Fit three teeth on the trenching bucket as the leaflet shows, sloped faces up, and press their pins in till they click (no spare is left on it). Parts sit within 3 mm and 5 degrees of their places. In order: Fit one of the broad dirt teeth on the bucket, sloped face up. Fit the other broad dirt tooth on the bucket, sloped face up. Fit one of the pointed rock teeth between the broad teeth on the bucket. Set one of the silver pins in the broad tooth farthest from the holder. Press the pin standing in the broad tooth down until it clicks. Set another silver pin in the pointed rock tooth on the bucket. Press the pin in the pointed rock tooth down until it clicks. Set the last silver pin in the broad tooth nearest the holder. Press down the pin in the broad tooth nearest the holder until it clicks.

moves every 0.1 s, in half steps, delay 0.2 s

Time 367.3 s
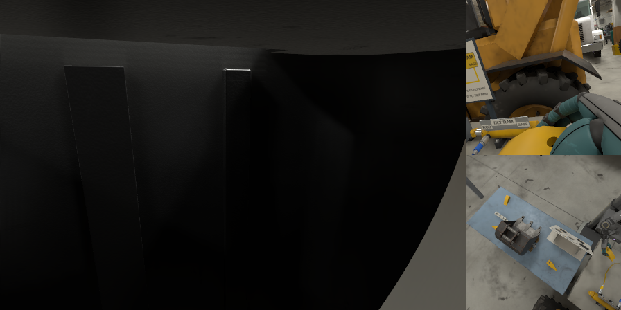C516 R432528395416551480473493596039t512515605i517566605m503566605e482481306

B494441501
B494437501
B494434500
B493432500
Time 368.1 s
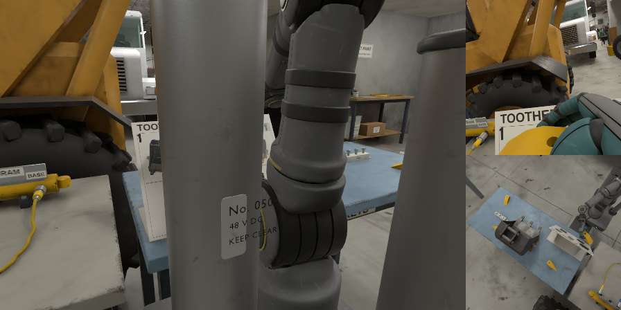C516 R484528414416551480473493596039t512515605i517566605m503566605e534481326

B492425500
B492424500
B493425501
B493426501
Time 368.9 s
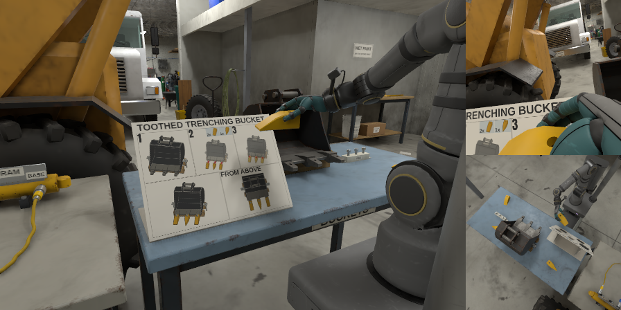C516 R540528435416550480473493596039t512515605i517566605m503566605e594481348

B493435500
B494438501
B494441501
B494445500
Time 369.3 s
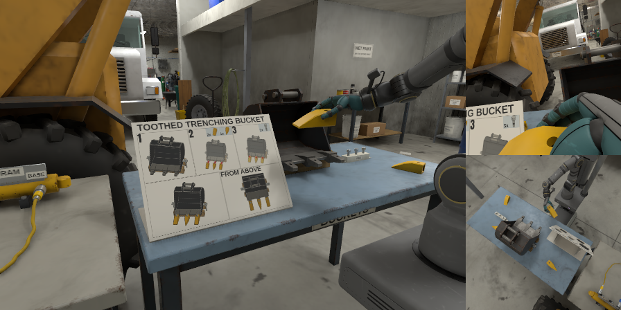C516 R568528445416550480473493596039t512515605i517566605m503566605e621481358

B495449500
B496453500
B496457500
B496461500
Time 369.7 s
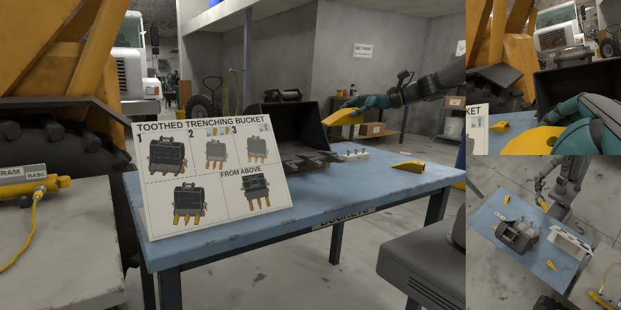C516 R589528453416550480473493596039t512515605i517566605m503566605e642481366

B496466500
B497472500
B498477501
B498483501
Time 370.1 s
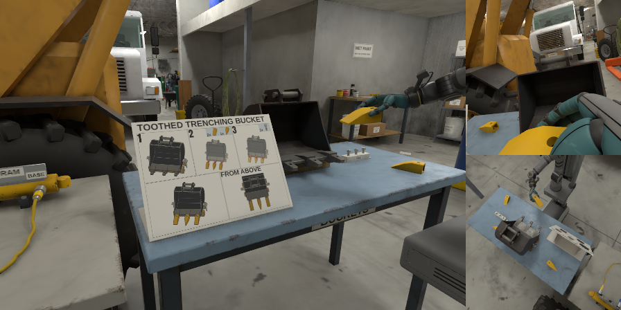C516 R604528459416550480473493596039t512515605i517566605m503566605e656481371

B499488500
Rt505537485m500488497 B499493500
hold
hold
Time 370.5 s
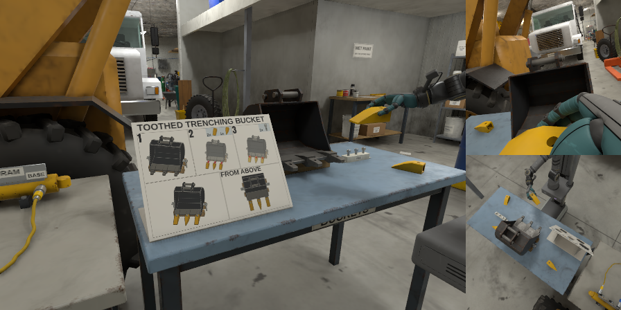C516 R611528462416550480473493596039t512515605i517566605m503566605e661481373

hold
hold
hold
R503540518499488498500
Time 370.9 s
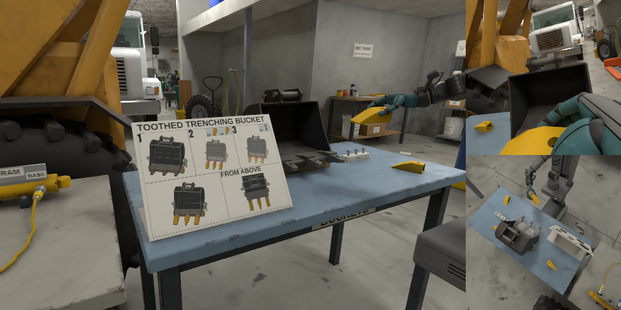C516 R610528461416551480473493596039t511515604i517566605m502566605e661481373

R504584536497476497500
R502618551497466497500
R502622553497466497500
R497622549498464494500
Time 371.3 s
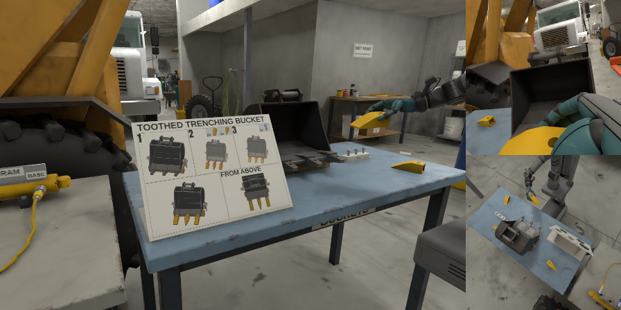C516 R611538465419552471464495593039t511515604i516566605m502566605e656482389

R492622546498464494500
R484622542498464494500
R481620538498468494500
R485608529500474494500
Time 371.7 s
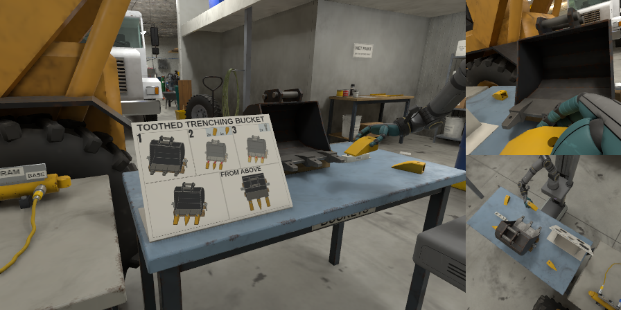C516 R610561473430554453443497582039t511515604i516566605m502566605e650494416

R489592520501482496500
R496558509
R499524504
R501500502500500500500
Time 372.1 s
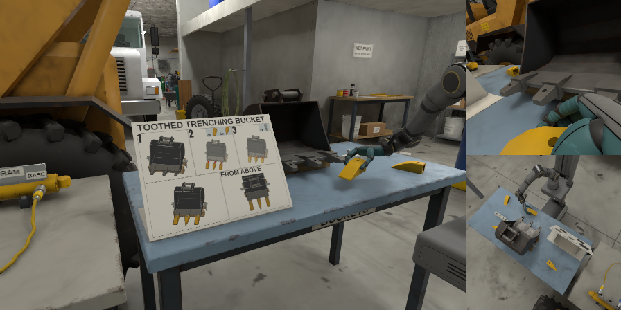C516 R607582478441556442430500572039t511515604i516566605m502566605e647507429

R502494499
hold
hold
Rt508537486
hold
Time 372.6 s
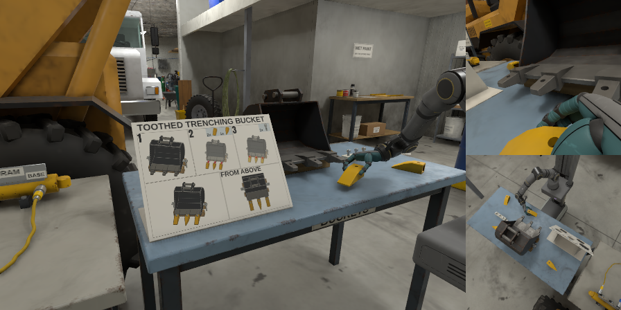C516 R607583478441556442430500571039t511515604i517566605m502566605e647508429

hold
R502494499
hold
hold
hold
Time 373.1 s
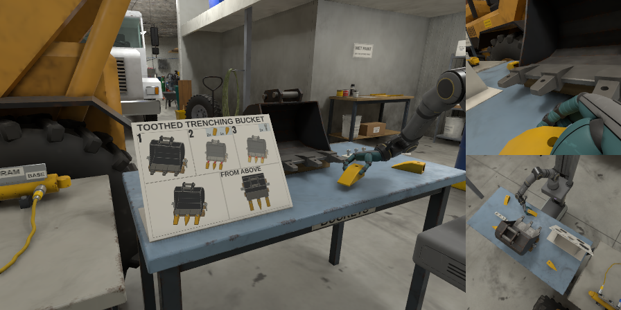C516 R607583478441556442430500572039t512515604i516566605m502566605e647508429

R504514501493500506500
R505532503487500512500
R505538503487500512500
R502530501492500508500
R502516499
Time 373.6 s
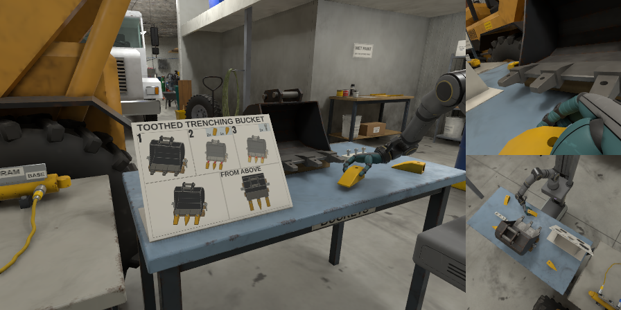C516 R608587478439550439430501571039t512515604i516566605m502566605e648513433

hold
hold
hold
R502500501t503520496i500487498m501494499
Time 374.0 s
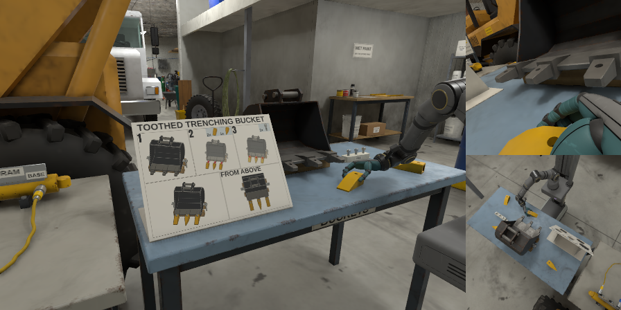C516 R608590478437548438430500571039t512515604i517566605m502566605e649515435

R502498501t499500500i499500500m500499500
Rt500499500i500501500m500501500
Rt500499500i500502500m500502500
Rt500499500i500502500m500502500
R502500499t500498500i500502500m500503500
Rt501490499i500508500m500508500
Rt501487500i501513500m501513500
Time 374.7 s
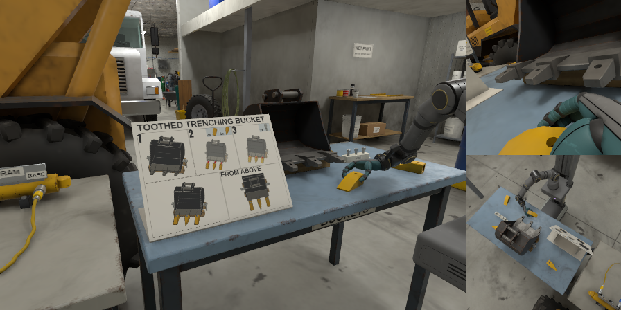C516 R608590478437547438430500571045t512511605i516569605m502569605e649515435

Rt501487500i501513500m501512500
Rt500493500i501506500m501507500
Ri501500500m500501500
Rm500499500
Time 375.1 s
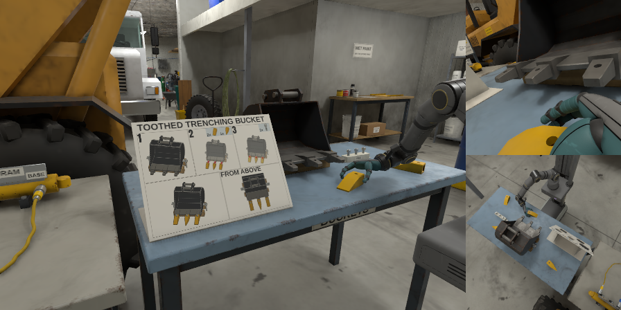C516 R608590478437547438430501571071t513498604i518581606m503582605e649515435

hold
hold
R500500500
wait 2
R498468501
R498438501
R498426501505500496500
R499436498510500491500
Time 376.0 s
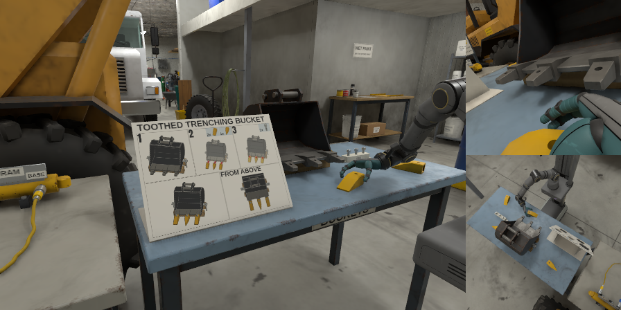C516 R608585478437548438430501571070t512498604i518580606m503581605e649512433

R499458498516502483500
R499476496523502477500
R499488498530502473500
R499494498532502473500
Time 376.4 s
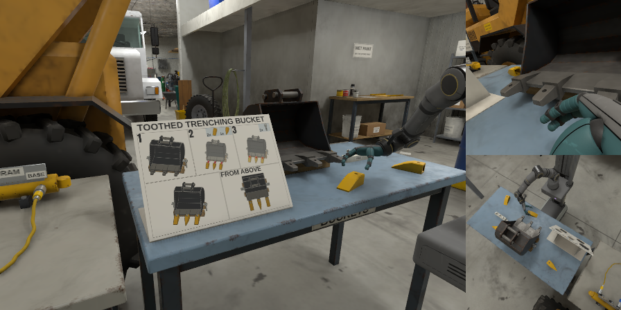C516 R608577478441558444431500572070t512498604i518580606m503581605e647503426

R497496497534502472500
R497496497534502472500
R499496496534502472500
R499498496534500472500
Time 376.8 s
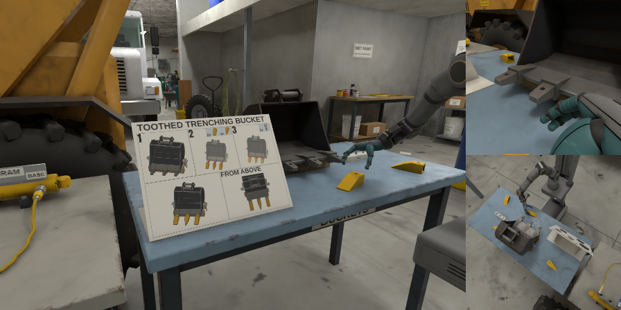C516 R608577478454580461432496573070t512498604i518580606m503581605e645496417

R499498496534500472500
R496498495534500472500
R496498495534500472500
R496500495534500472500
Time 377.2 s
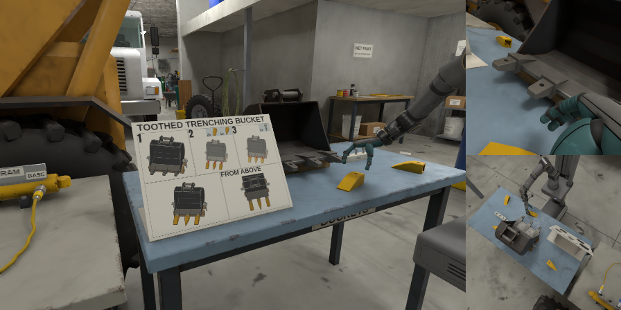C516 R608577478469593480431493572070t512498604i518580606m503581605e645490409

R497500497536500474500
R497500497536500474500
R496500495534500472500
R494498493531500471500
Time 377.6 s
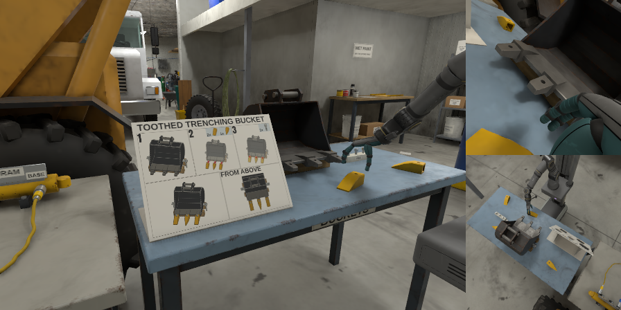C516 R608577478484599499429489570070t512498604i518580606m503581605e646486401

R492496492531500469500
R491494490528502467500
R488494487526504466500
R488492487524506465500
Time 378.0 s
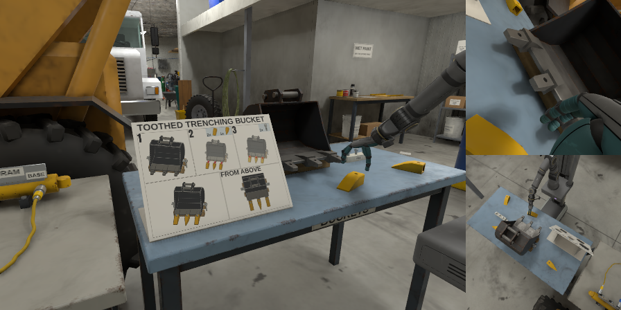C516 R607577477503598519427489568070t512498604i518580606m503581605e647484395

R486492487525506464500
R486490487525508464500
R486490487525508464500
R487490489524510465500
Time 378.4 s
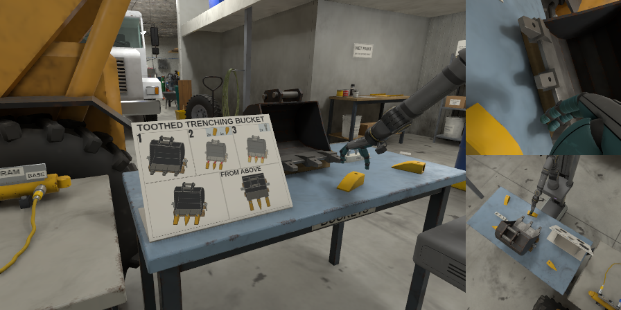C516 R605575475525591534428494569070t512498604i518580606m503581605e646483391

R489492489524510465500
R489496491522510467500
R495506497519508472500
R502518501515506479500
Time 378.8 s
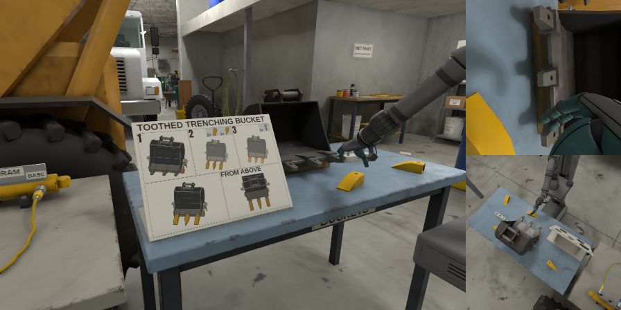C516 R604573473546577544432499573070t512498604i518580606m503581605e642484391

R505516505
R503510503
hold
hold
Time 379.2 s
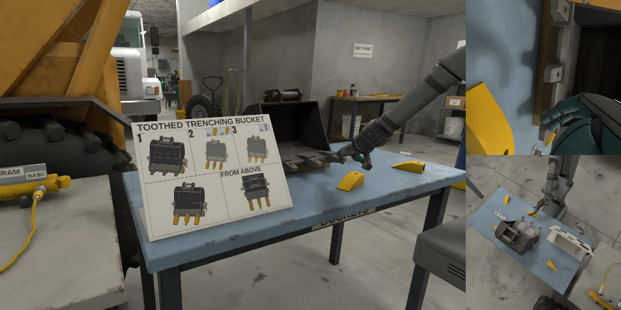C516 R604575473554570548434500575070t512498604i518580606m503581605e638486393

hold
R504522505t500505500i500496500m500495500
R505546509499500498500
R505560511t500505500m500495500
R503560512t500505500i500497500m500495500
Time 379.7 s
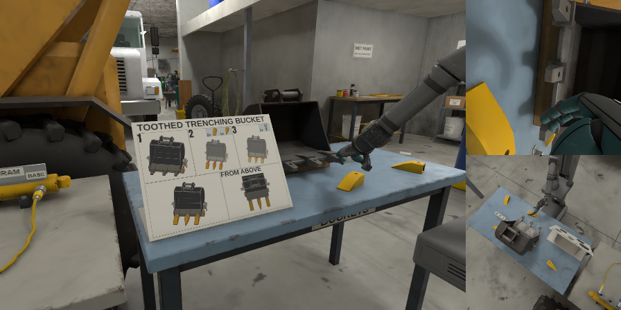C516 R604577474554570548434500575066t513500604i518579606m503579605e636487395

R505556511t500505500i500497500m500495500
R505552509t500505500i500497500m500495500
R504534507t500505500i500497500m500495500
Rt500505500i500497500m500495500
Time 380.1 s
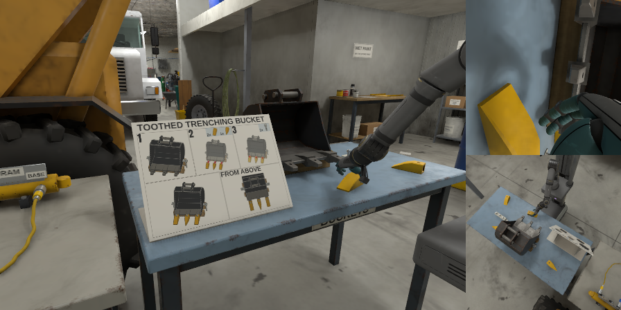C516 R605588476554569548434501575055t513506604i518575606m503573605e629492400

Rt500504500i500496500m500495500
Rt500504500m500495500
Rt500504500i500496500m500495500
Rt500504500i500496500m500500499
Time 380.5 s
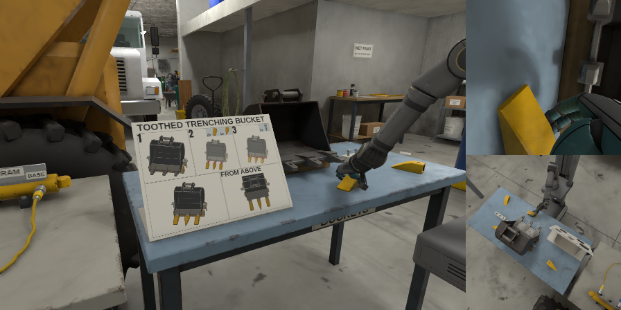C516 R605591476554569548434500575045t513511604i518570606m503567606e628493401

Rt500499500i500496500
Ri500495500
Rt500506500m500497500
Rt501521496i500487498m500492499
Rt503534490i499479495m500488498
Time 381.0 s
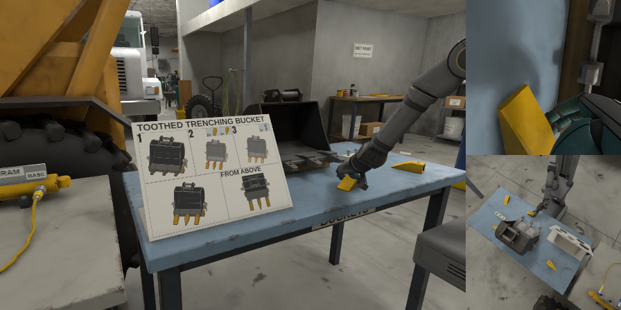C516 R605591476554569548434500575043t513511605i518567606m503567605e628493401

Rt504537487i499476493m501487497
Rt504537486i499474492m501485496
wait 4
R498468501
R494434502500496500500
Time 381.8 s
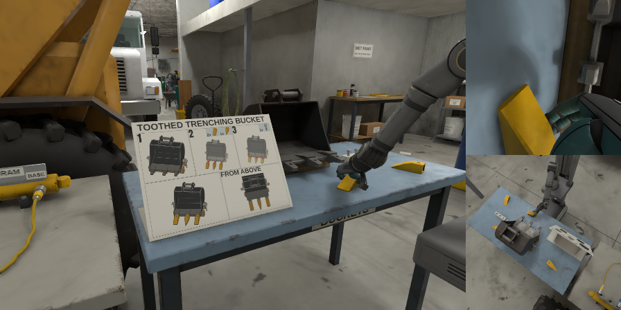C516 R605591476554569548434500575039t513514604i518565605m504566605e628493401

R479408506502486501500
R464402506502476501500
R449406510500466500500t500537486
R439410511500458500500
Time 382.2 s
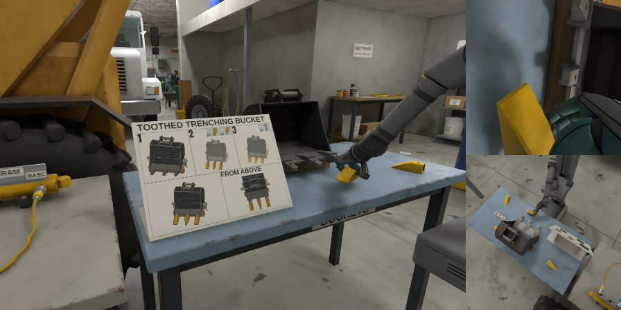C516 R602579477550569552428500570038t516514605i518565605m504565605e635487396

R435414513500454500500
R433414514500454500500
R435414513500454500500t499537486
R435418512500454500500
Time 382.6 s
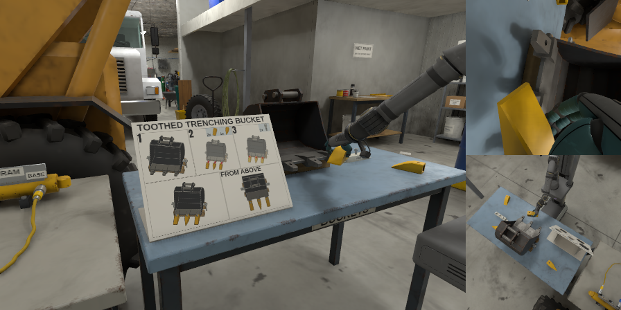C516 R590564479535569563412501548038t516514605i518565605m504565605e642484392

R441434504501454502500
R447456494501456502500
R457490479502456501500
R465522462502454499500t498537486e520502521
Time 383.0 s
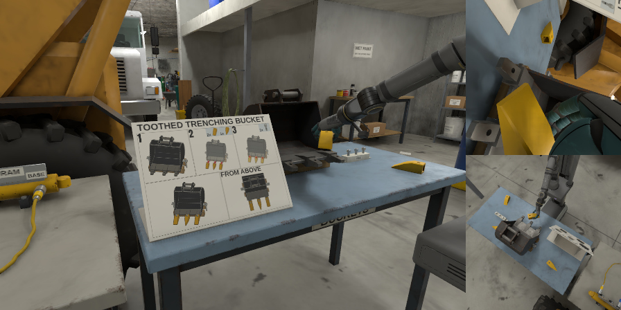C516 R577552480513570571402500518038t515514605i518565605m504565605e644484391

R471548446500454500500e519504526
R473558439498454501500e516506529
R472564437498454501500e506508529
R472566437500452500500e499512534
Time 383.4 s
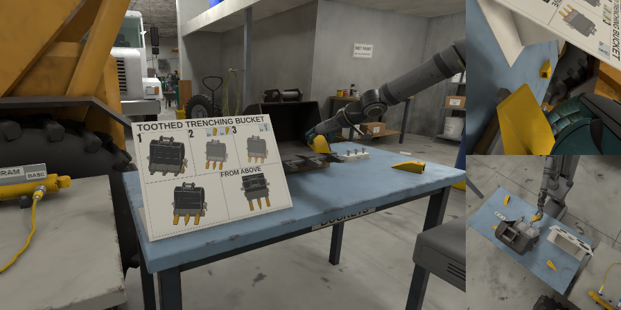C516 R571559473495569572400500493039t513514605i518565605m504565605e648484395

R474568441500454500500
R475568445500458500500
R477566463498466501500
R481564482498478501500
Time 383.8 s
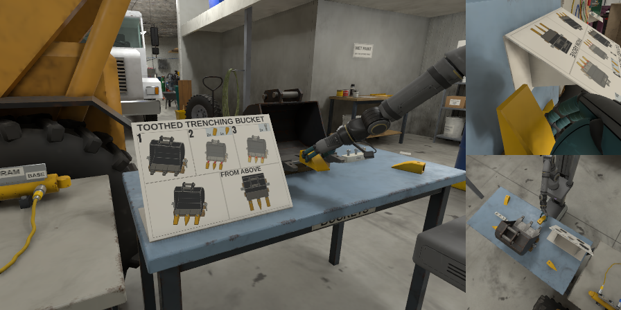C516 R565571462475569568406501465039t512514604i518565605m504566605e647487402

R489546497500488500500
hold
hold
hold
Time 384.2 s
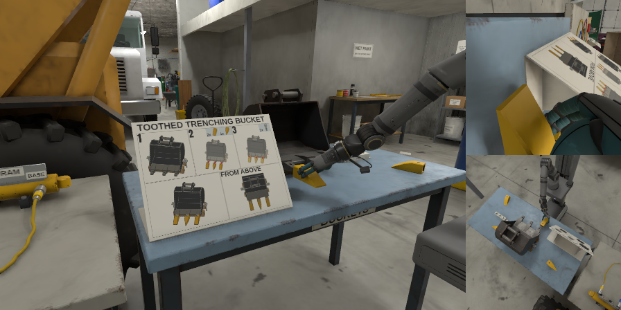C516 R562581460468569565410501456039t512514604i518565605m504566605e644491409

hold
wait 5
R498492509
R493492521499500502500
R486492533
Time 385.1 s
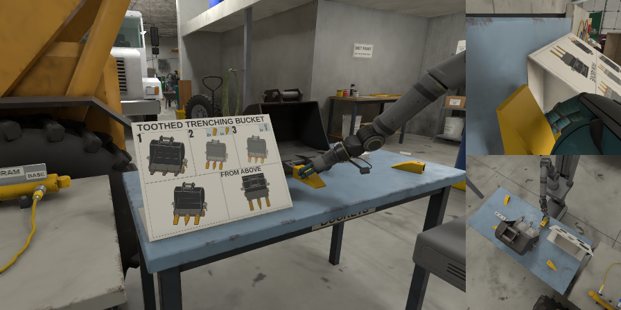C516 R562581460468569565410501456039t512514604i518565605m504566605e644491410

R483494538t502537486i499475493
R482494542
R482494540
R483494538
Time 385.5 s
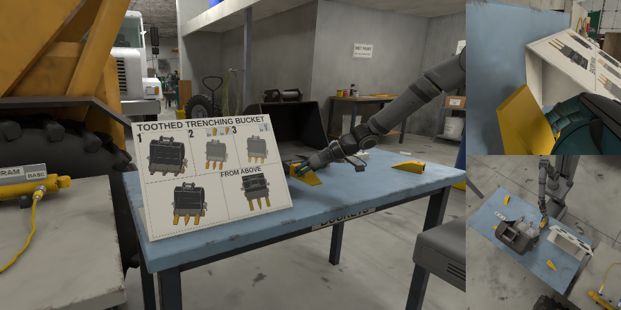C516 R559580466468569564410500456039t512514604i518565605m504566605e644494415

R486494531
R488494526
R491494521
R495494514
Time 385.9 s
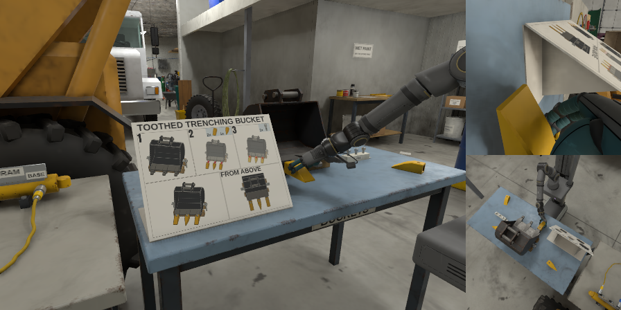C516 R556580473468569564410500456039t513514604i518565605m504566605e643498419

hold
hold
R501496504500502500500
hold
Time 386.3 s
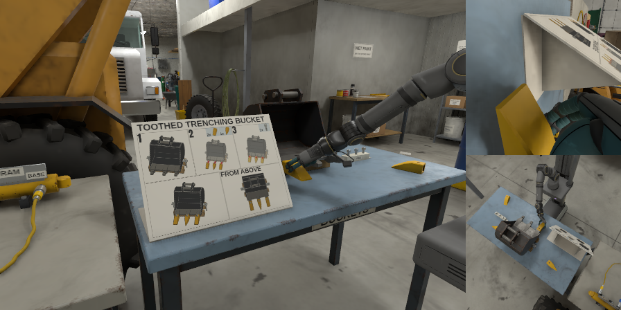C516 R555580475468569564410500456039t513514605i518565605m504565605e642498420

hold
R501498504t501529492i499481496m499489497
R502498501t500510498i500493499m500496499
Rt500499500i500501500m500501500
Rt500499500i500501500
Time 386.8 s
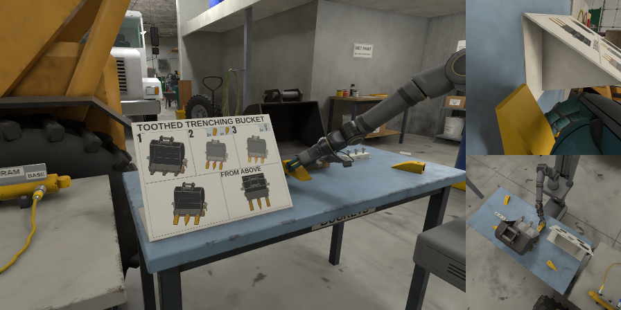C516 R555580475468569564410500456039t513514605i519565606m504566605e642498420

Rt500499500i499502500m500502500
R504500499t500499500i500502500m500502500
Rt499494500i500505500m500505500
R502500499t499489500i500512500m500511500
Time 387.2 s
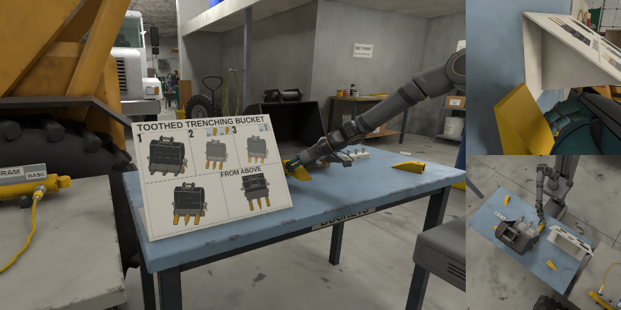C516 R555580475468569565410500456044t514511605i518568606m504568605e642498419

Rt499486500i499514500m500515500
Rt500490500i499509500m499510500
Rt500495500i499502500m499503500
R502494499
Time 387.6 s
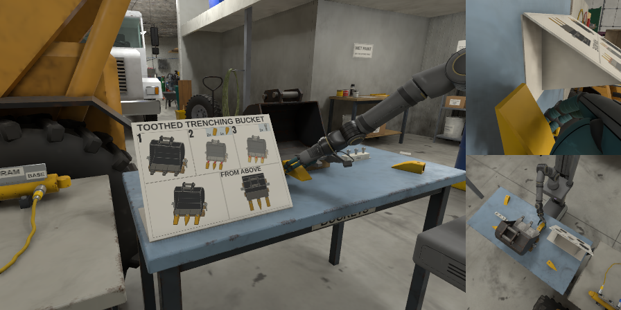C516 R555580475468569565410500456072t513498605i518582606m504582605e642498419

R508474490t500501500
R515450477
R525438468500506500500
R536440465498514499500
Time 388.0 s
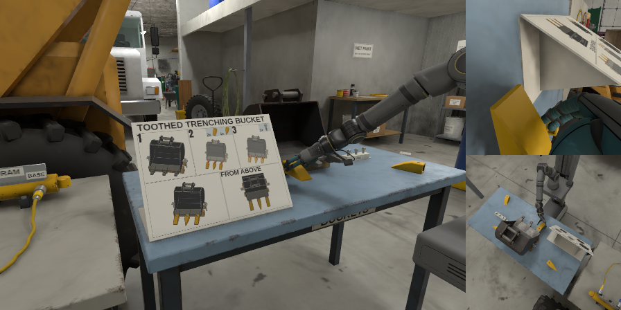C516 R556576473468569565410500456070t513498605i517581606m503581606e643495416

R550448464496524499500
R563454464495532497500
R570458460495536497500
R572460462495538497500
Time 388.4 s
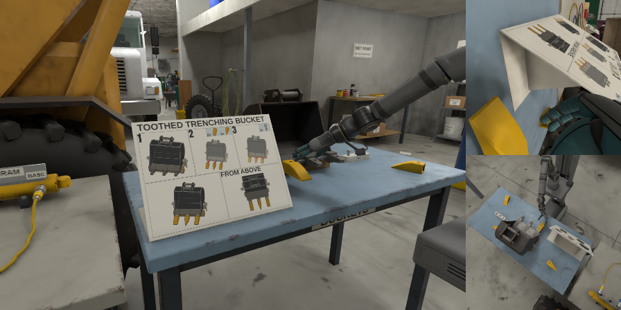C516 R564566466477571567405499468070t513498605i517580606m503581606e648486402

R574462461494540500500
R569464465494538500500
R548476477496526499500
R522488490
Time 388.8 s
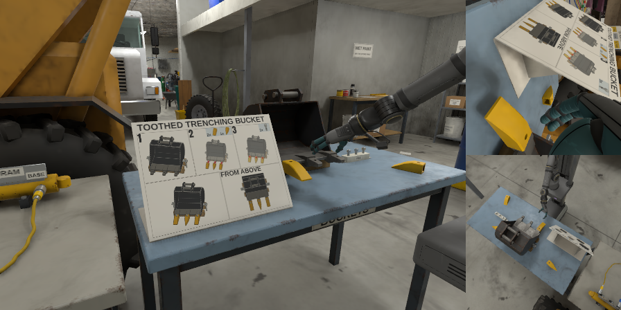C516 R578559459494573568400499492070t513498605i517580606m503581606e652481382

hold
hold
hold
hold
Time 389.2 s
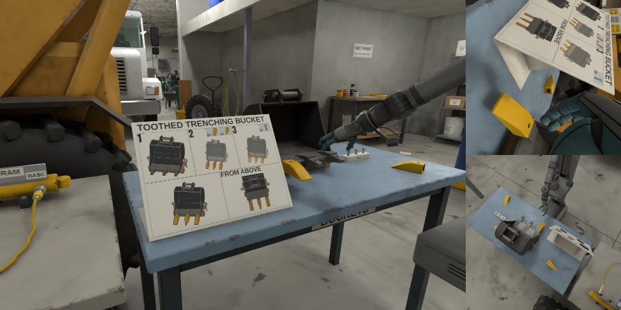C516 R581557458498574568400500497070t513498605i517580606m503581606e652481378

hold
R501502502
hold
hold
hold
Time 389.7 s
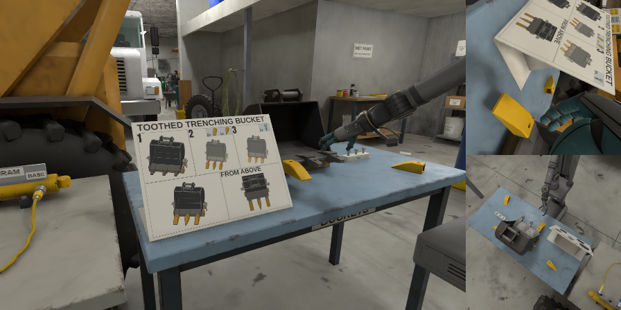C516 R581557458498574568400500497070t513498605i517580606m503581606e652481378

B500499500
B504492500
B511480500
B519466500
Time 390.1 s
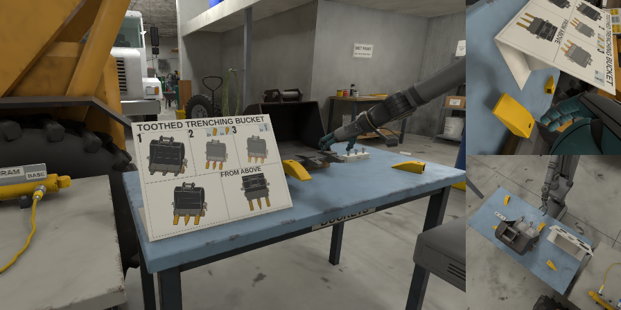C516 R581557458498573568400500497070t513498605i517580606m503581606e653481379

B524457501
B526453501
B525454500
B522460500
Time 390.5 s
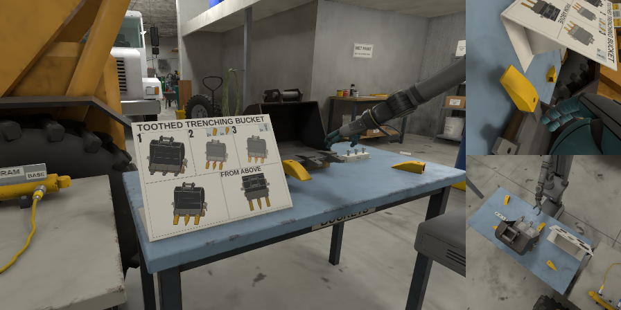C516 R593557475498574568400500497070t513498605i517580606m503581606e664481395

B516471500
B508485500
hold
hold
